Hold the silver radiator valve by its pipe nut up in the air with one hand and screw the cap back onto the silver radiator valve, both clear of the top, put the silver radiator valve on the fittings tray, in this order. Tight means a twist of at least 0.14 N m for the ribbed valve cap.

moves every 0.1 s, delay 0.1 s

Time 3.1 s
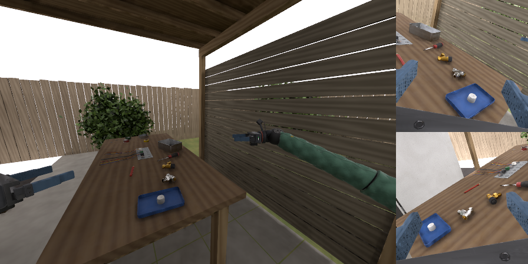C513 R551551429402507517518510598110e672583320 L404551335539507592592492462110e323631213

Le485465479
Le487465481
Le488466482
Le489467483
Le491468486
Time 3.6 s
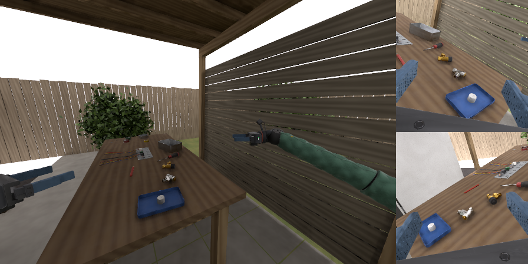C513 R551551429402507517518510598110e672583320 L404551335539507592592492462110e315613201

Le493470488
Le494473490
Le496473492
Le496476492
Le497478494
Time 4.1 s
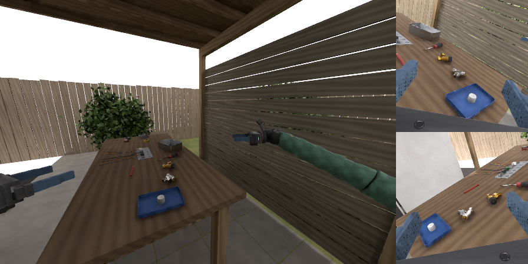C513 R551551429402507517518510598110e672583320 L404551335539507592592492462110e311596194

Le497481494
Le498482496
Le498483496
Le499485498
Le499488499
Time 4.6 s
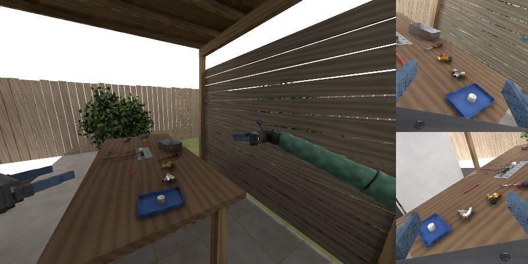C513 R551551430402507517518511598110e672583320 L404551335539507592592492462110e310584188

Le499488499
Le499488499
Le499489499
Le499492500
Le499491500
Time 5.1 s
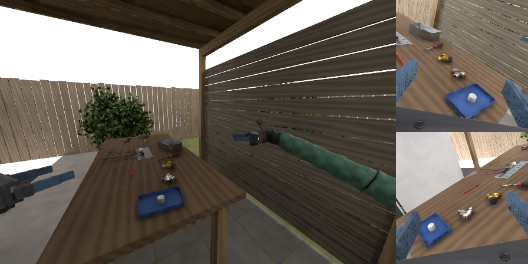C513 R551551430402507517518510598110e672583320 L404551335539507592592492462110e310578187

Le499491500
hold
hold
hold
R491502499500501499460 L507505506497499500460
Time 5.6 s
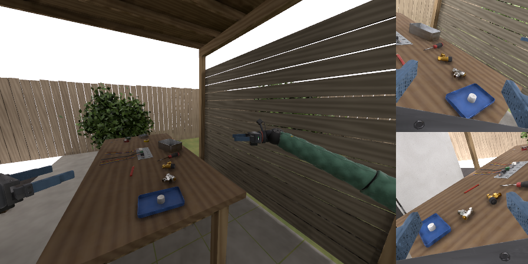C513 R551551430402507517518510598110e672583320 L404551335539507592592492462110e310574185

R481506500499501497460 L515511514493498501460
R469512502498502495460 L522517522488496501460
R463514503497504493460 L524520525485495502500e498509569
R458516502496505491500 L525521524483495502467
R457515501496505489500 L524518521482495503500
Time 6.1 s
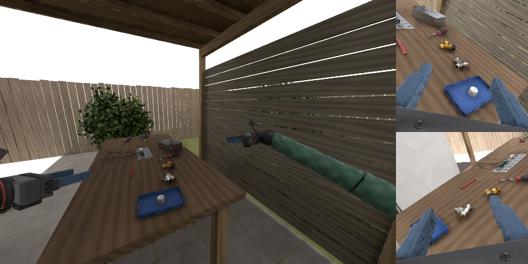C513 R539556431403514520521512597069e668587326 L412558344534522591594488468070e308578206

R455517501495506488500 L522518519481494503500
R455518501494507487500 L520517518481494502500
R454519502494507486500 L520517518481494502500e514493565
R456518502494507486500 L519516517481494502500e516490561
R456518501494508485500 L519516516481494503500e517488558
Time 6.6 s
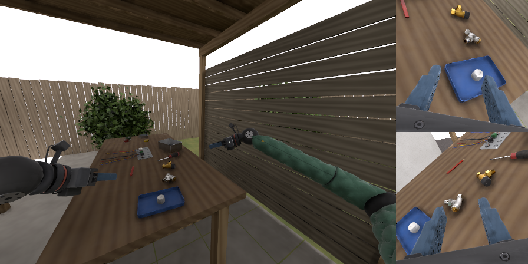C513 R517566432411536527534515593043e657588340 L424568354525552582597483481054e313577239

R457517501494508485500 L519515515481494503500
R458518501494508485500 L518515515481494502500
R458517502493507485500 L519514515481494502500
R458517502493507485500 L518515514481494502500
R457518501494507485500 L518515514482495503500
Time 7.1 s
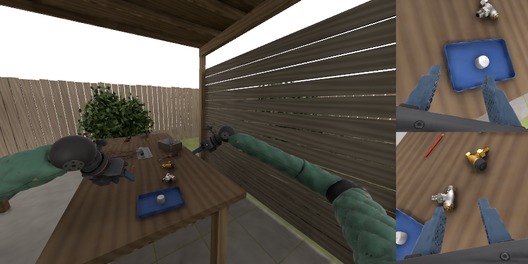C513 R495576433427561532550515586043e638587357 L434577363514577562599484497054e323571267

R457518500494507485500 L519515515482495503500
R457519500494507486500e445493531 L520516515481494502500
R458520501495507487500 L520517515481494502500
R458521501495507487500 L521518515482494502500
R461521500496506489500 L522519516482495502500
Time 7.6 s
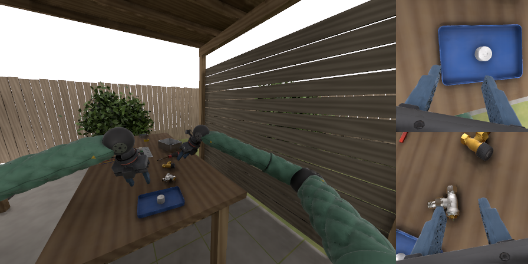C513 R473587434448580532563510577043e613583372 L444586371506594534599489512054e337567289

R466520500496504491500 L521520516483495502500
R472519500497503493500 L519520515486496502500
R476517499498503494500 L518520513488496502500
R481515498499502496500 L514518510491497501500e521505520
R486510499499501497500e485504503 L510515507494498501500e515497513
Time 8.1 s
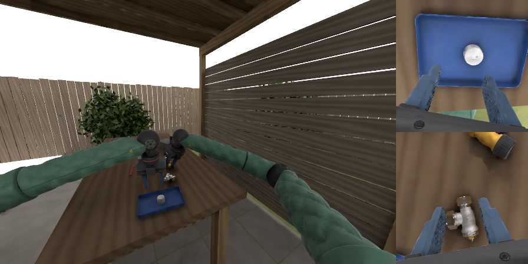C513 R457598435464589529569504572043e592582379 L454597379501600506598498522054e353568305

R492505499e486503503 L505507503e508495507
L502502500499499500500
hold
hold
hold
